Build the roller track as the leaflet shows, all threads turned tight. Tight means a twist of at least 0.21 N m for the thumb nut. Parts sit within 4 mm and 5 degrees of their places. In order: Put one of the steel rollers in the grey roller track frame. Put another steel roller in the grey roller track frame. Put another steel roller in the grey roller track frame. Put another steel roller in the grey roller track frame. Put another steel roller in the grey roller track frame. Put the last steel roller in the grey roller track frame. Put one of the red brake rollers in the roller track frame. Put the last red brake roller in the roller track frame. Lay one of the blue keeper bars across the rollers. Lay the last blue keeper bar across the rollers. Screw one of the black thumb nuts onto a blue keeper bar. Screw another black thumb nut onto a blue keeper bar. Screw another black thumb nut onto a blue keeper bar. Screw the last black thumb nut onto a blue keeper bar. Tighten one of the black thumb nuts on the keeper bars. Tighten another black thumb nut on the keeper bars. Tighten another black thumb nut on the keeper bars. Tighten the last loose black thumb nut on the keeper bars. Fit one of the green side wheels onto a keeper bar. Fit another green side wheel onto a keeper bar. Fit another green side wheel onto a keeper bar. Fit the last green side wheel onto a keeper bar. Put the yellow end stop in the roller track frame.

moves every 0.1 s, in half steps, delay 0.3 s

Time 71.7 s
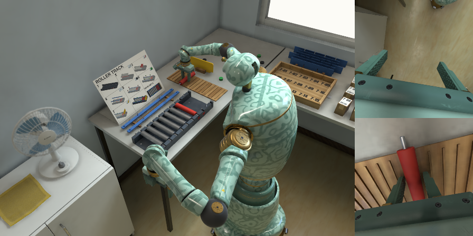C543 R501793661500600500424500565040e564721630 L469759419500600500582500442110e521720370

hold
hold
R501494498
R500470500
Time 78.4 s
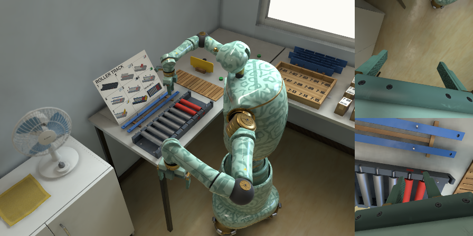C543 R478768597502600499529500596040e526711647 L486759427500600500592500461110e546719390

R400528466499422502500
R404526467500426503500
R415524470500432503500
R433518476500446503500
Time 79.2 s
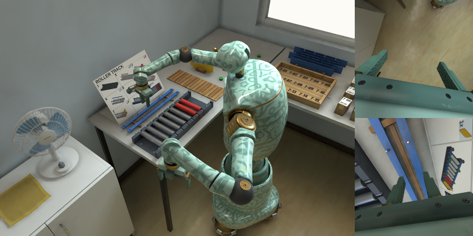C543 R437780583501600500428501570040e502715613 L485759427500600500592500461110e546719390

hold
R500502500500500500494
R500516500500502500500
R502532501
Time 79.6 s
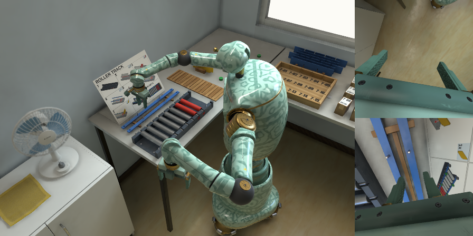C543 R434781582500600500422500563040e500716608 L485759427500600500592500461110e546719390

R502542501499502502500
R500542500
R502536501
R501526498
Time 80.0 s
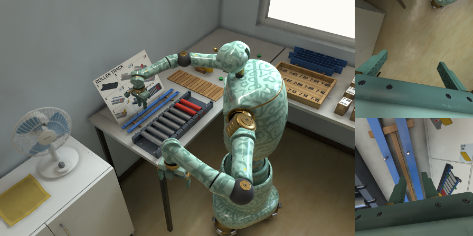C543 R434783582500600500423500563034e500719608 L486759427500600500592500461110e546719390

R501514498
hold
hold
hold
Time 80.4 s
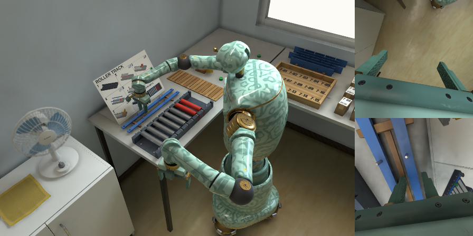C543 R434792582500600500423500564034e500723607 L485759427500600500592500461110e546719390

R502498501500500500466
hold
hold
hold
R500482500
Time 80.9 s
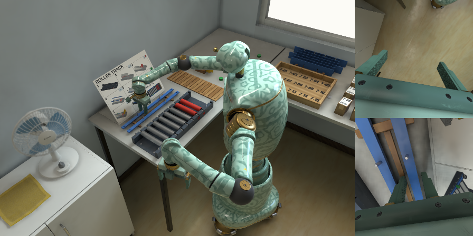C543 R434793582500600500423500564020e500724607 L485759427500600500592500461110e546719390

R500456500
R511430489
R531418466
R554432440
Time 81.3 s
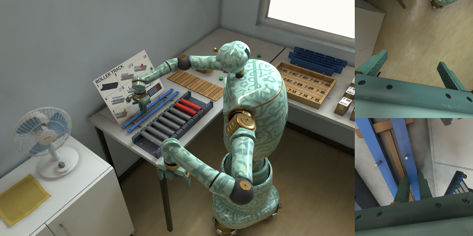C543 R434792582500600500423500564019e500723608 L485759427500600500592500461110e546719390

R572464419
R581488411
R582498410
R572498419
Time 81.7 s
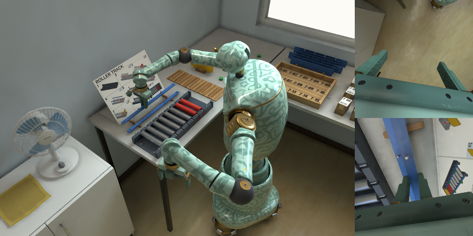C543 R439777575499600500423499564019e501713612 L485759427500600500592500461110e546719390

R555498439
R535498461
R518498483
R505498496500498500500
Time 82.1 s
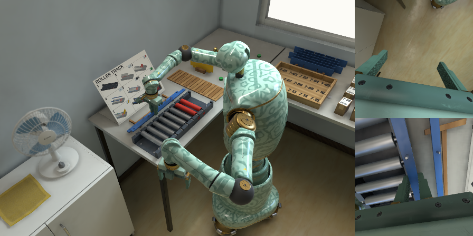C543 R455776557499600500423499564019e502711612 L485759427500600500592500461110e546719390

hold
hold
R494502508501500498500
R483506515
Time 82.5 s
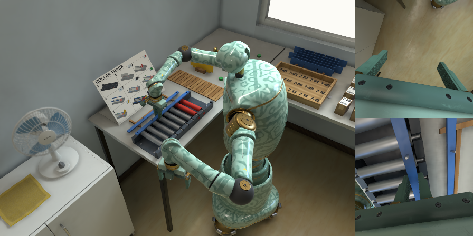C543 R460776552500600500423500564019e501711611 L485759427500600500592500461110e546719390

R480510520
R481508518
R489504511
hold
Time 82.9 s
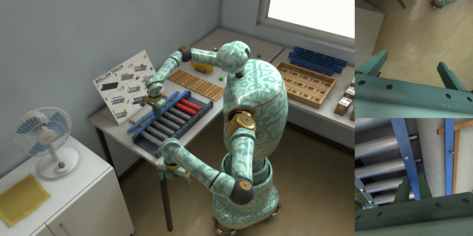C543 R458777554500600500422500563019e501712611 L485759427500600500592500461110e546719390

hold
hold
hold
R502504501498502499500
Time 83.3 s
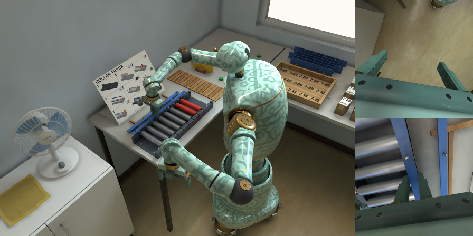C543 R455779556500600500422500563019e501713611 L485759427500600500592500461110e546719390

R502508501
R502510501
R500506500
R500504500
R500502503
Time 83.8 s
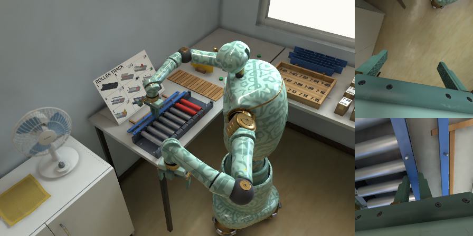C543 R455780556500600499423501564019e501714611 L485759427500600500592500461110e546719390

R500502503
R500504503
R499508502
R499512502
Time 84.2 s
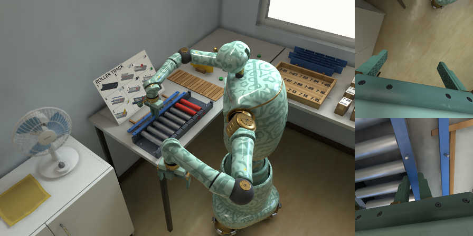C543 R455781556500600499423501564019e501714611 L485759427500600500592500461110e546719390

R499512502
R502512501
hold
hold
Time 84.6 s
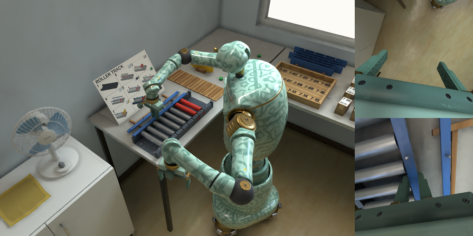C543 R455783556501600499423501564019e501716611 L486759427500600500592500461110e546719390

hold
R500502500500500500515
hold
hold
hold
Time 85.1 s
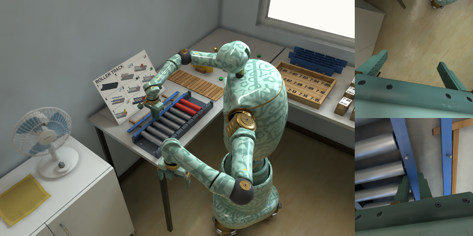C543 R455784556501600500423501564019e501716611 L486759427500600500592500461110e546719390

R503486500
R502462501
R499434502
R498412503
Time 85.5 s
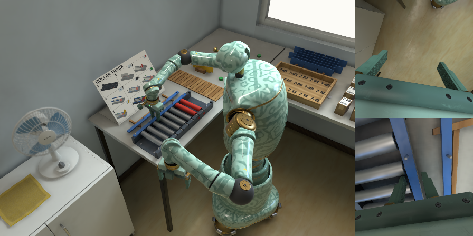C543 R455785556501600500423501564034e501717611 L485759427500600500592500461110e546719390

R488408519
R470422545
R456458567502500501500
R451504576
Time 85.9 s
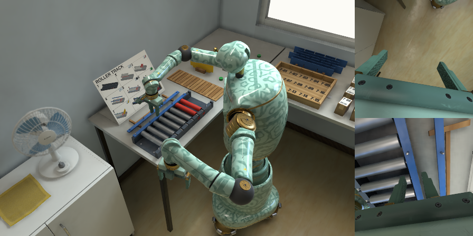C543 R455772557501600500423501564034e502709611 L485759427500600500592500461110e546719390

R460546565
R477576540
R489580517
R499564504
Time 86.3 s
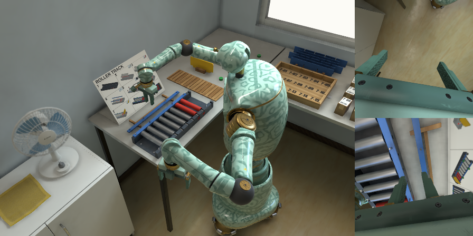C543 R448762567500600500423500564034e503704614 L486759427500600500592500461110e546719390

R502540501
hold
R500502500
hold
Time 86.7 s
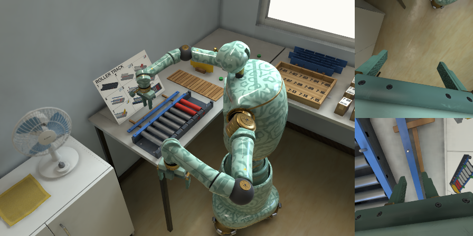C543 R443778574500600500423500564034e502713614 L485759427500600500592500461110e546719390

hold
hold
hold
R501498498
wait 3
R504518498
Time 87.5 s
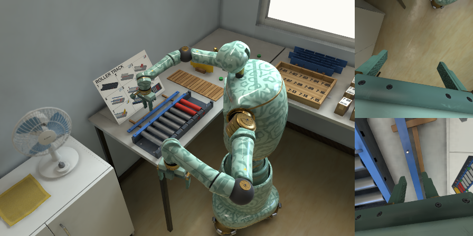C543 R443781574500600500423500564034e502714614 L485759427500600500592500461110e546719390

R505536496500498500500
R502546497
R500542500
R502536501
R502526501
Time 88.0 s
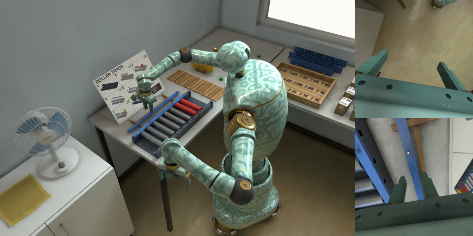C543 R444785574500600500423500563034e502716614 L486759427500600500592500461110e546719390

R502514501
hold
hold
R500498500499500502466
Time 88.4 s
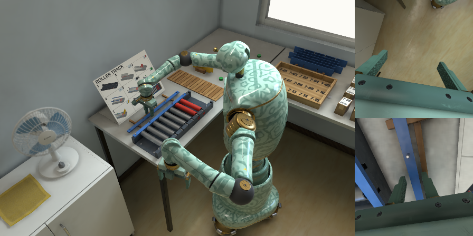C543 R444792574500600500422500563034e502721613 L485759427500600500592500461110e546719390

hold
R501498498500500500500
hold
R503494500
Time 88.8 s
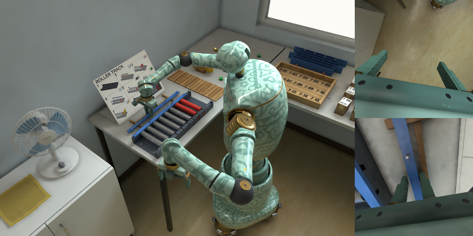C543 R444793574499600500422500563019e502721614 L485759427500600500592500461110e546719390

R502472501
R501444498
R511418489
R527408475
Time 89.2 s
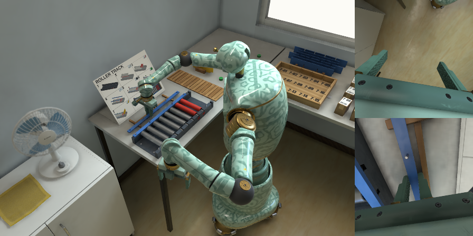C543 R444793574500600500422500563019e502721614 L485759427500600500592500461110e546719390

R551428451e505462506
R572460429
R584484418
R588494416
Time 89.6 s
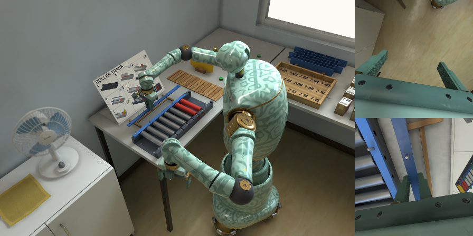C543 R447776570499600500422499563019e503712616 L485759427500600500592500461110e546719390

R588498416
R589498414
R589498414
R589500414
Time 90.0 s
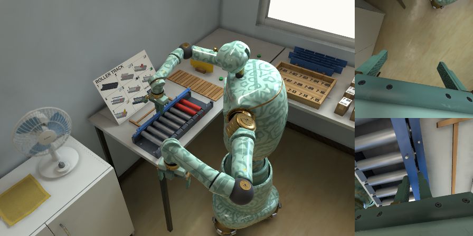C543 R465773553499600500423499563019e503709615 L485759427500600500592500461110e546719390

R584500418498500499500
R577504426
R558514444
R537520465
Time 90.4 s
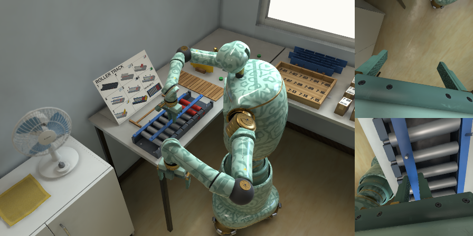C543 R483773535499600501423499563019e500710606 L485759427500600500592500461110e546719390

R518516483
hold
hold
hold
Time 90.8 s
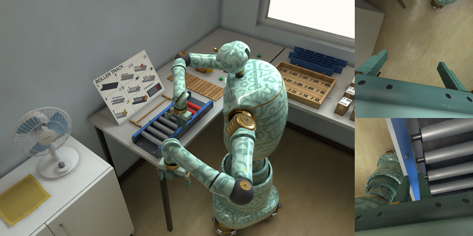C543 R493776525499600500423499563019e498712597 L485759427500600500592500461110e546719390

R493502509501500498500
R483506519
R477506523503500500500
R481506521503500500500
R490502513
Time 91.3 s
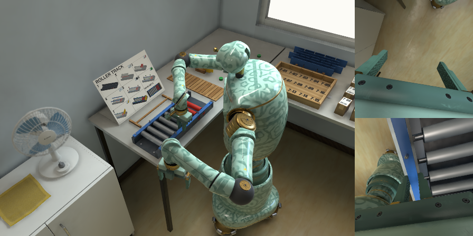C543 R493777525500600500422500563019e498713597 L485759427500600500592500461110e546719390

R496500505
R500498500
hold
hold
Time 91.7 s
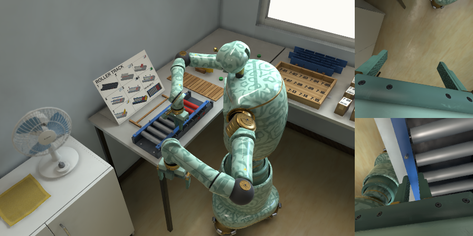C543 R489778529500600501422500563019e498713600 L485759427500600500592500461110e546719390

R501502498
R501506498500498500500
R501508498
R502506501
R503504500
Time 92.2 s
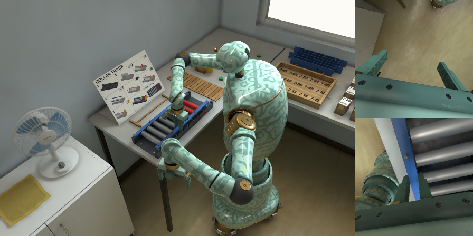C543 R489779529500600501422499563019e498713599 L485759427500600500592500461110e546719390

R503504500
R504504498
R504504501
R503508500
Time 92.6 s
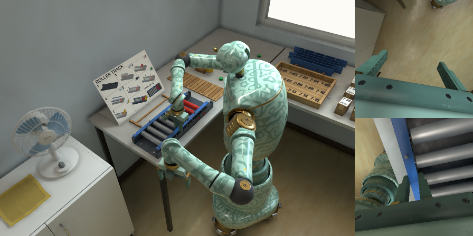C543 R489780529500600501422499562019e498714599 L485759427500600500592500461110e546719390

R502512501502500497500
R502512501
R500514503
hold
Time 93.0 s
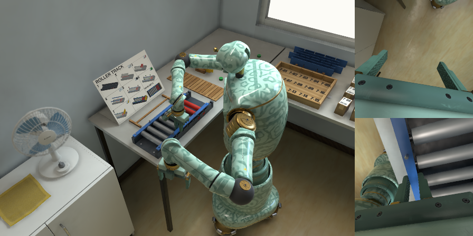C543 R489782529499600500422499563019e498715599 L485759427500600500592500461110e546719390

hold
hold
R502500501
R500486500
